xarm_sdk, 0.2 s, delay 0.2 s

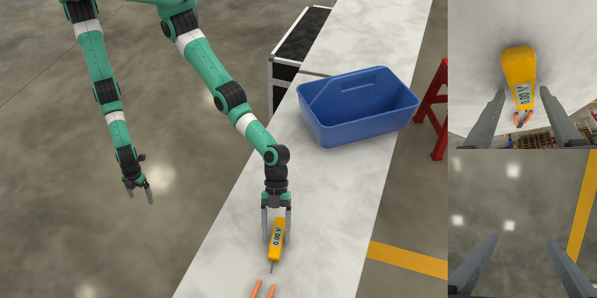R 270 54 554, 0 0 -100, 0 100 0, 80. L 405 666 782, 59 20 -78, -18 98 11, 55. Base. Camera 1117 922 1894, -63 -35 -70, -41 91 -9
right.set_servo_cartesian([270.4, 54.1, 553.9, 180.0, 0.0, 180.0])
right.set_gripper_position(850)
left.set_servo_cartesian([405.2, 666.0, 781.6, 171.7, 37.8, -174.8])
left.set_gripper_position(584)
base.move(0.0, 0.0, 0.0)

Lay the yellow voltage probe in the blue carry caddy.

right.set_servo_cartesian([270.1, 53.9, 553.9, 180.0, 0.0, 180.0])
left.set_servo_cartesian([405.0, 665.9, 780.7, 171.7, 37.8, -174.8])
left.set_gripper_position(159)
base.move(-0.1, 0.0, 0.0)
